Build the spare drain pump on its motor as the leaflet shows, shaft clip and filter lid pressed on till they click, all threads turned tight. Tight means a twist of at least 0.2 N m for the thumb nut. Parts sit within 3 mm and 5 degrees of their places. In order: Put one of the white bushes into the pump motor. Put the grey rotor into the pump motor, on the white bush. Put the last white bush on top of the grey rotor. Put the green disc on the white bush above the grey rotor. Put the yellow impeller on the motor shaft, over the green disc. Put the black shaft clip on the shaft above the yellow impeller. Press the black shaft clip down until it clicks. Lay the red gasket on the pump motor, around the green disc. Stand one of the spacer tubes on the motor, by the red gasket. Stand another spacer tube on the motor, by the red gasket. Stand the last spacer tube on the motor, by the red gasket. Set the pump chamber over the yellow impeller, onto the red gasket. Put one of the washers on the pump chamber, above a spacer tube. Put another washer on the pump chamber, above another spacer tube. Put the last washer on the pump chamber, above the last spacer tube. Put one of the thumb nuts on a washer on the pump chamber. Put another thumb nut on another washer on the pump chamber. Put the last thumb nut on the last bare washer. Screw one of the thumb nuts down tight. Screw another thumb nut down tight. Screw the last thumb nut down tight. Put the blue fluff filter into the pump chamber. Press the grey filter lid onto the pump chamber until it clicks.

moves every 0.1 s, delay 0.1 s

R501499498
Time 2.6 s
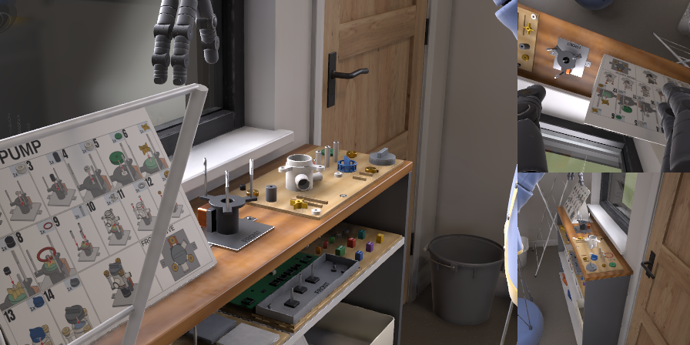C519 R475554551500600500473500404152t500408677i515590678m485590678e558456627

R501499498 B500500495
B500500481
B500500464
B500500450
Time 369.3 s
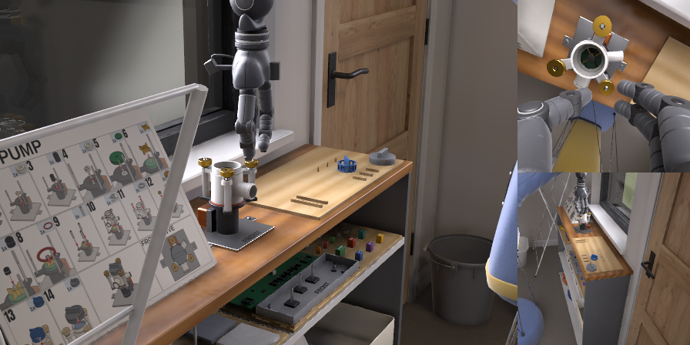C519 R498598588500600500519500598032t500472676i515527678m485526678e573478661

hold
R498492495t500495500i500504500m500505500
R496486491501502500500t500491500i500508500m500510500
R493487487501512500500i500508500
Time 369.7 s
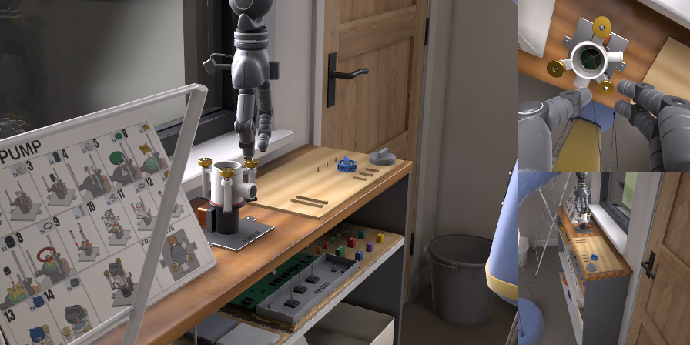C519 R497597588500600500519500598034t500471676i515528678m485527678e573478660

R492492484500523500500
R491496485500534500500
R492498487500542500500
R492499486500545500500
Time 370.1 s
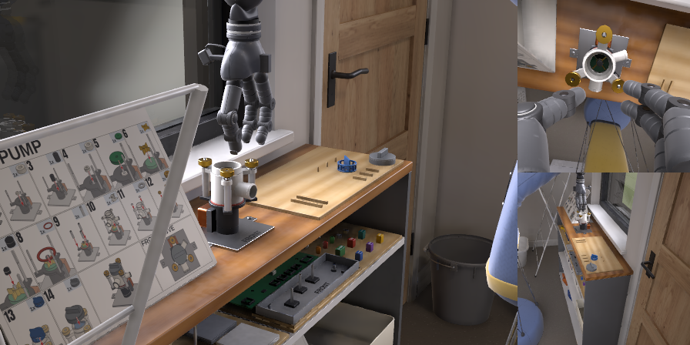C519 R494594582500600500549500587050t500463676i515535678m485536678e569479657

R492500486501545500500e487511492
R493501486501544500500e493498485
R493501487501541500500e493498487
R493504486500531501500e492499487
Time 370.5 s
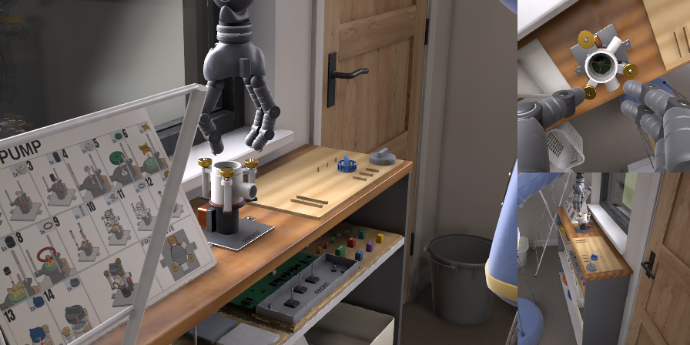C519 R490594577500600500592500538050t500463676i515536678m485536678e565483653

R491509485500519501500e492499484
R493512489500508500500e492502487
R496513492500502500500e492507494
R499508496
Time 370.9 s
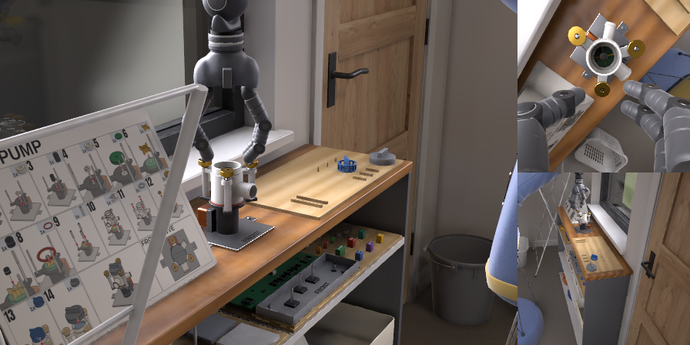C519 R487598572500600500600500506050t500463676i515536678m485536678e562482647

hold
R501499499
hold
hold
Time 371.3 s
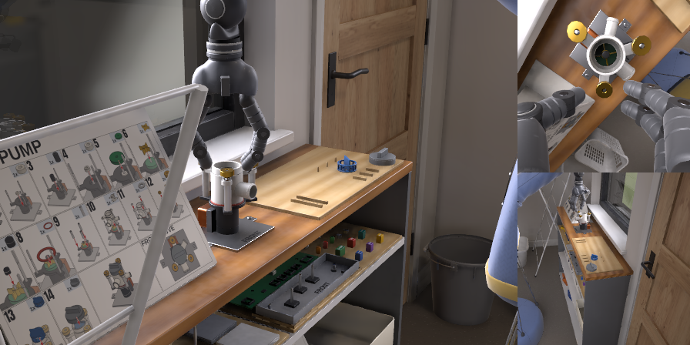C519 R487600571500600500600500506050t500463676i515536678m485536678e560483646

R501504499
R501509499
R501511499
R503510497
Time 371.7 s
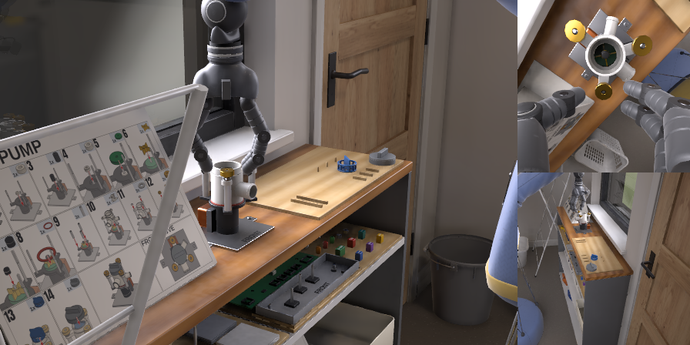C519 R487602571500600500600500506050t500463676i515536678m485536678e560484647

R514505483
R524501472
R527499486
R523499507e510497516
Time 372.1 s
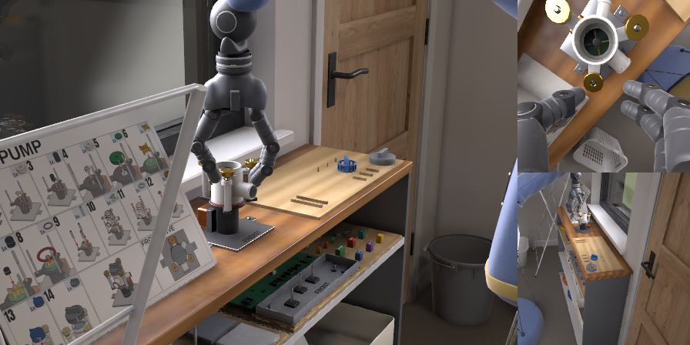C519 R492605566500600500600500506050t500463676i515536678m485536678e558486646

R505498514
R488499510
R486500516
R490500525t500494501
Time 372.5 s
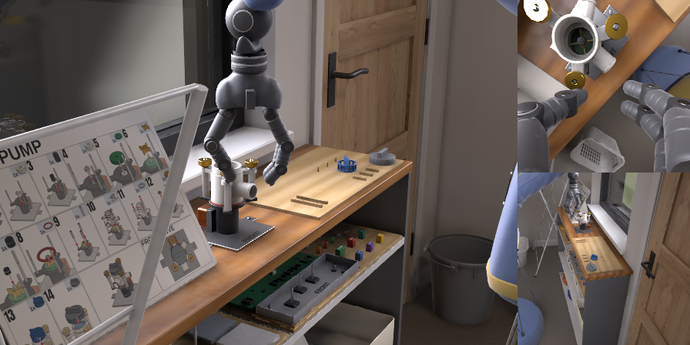C519 R496605568500600500600500508045t500468675i515536678m485536678e560485649

R484500522t500494501
R481500504t500504500
R497498477t500504500
R518498464e494498485
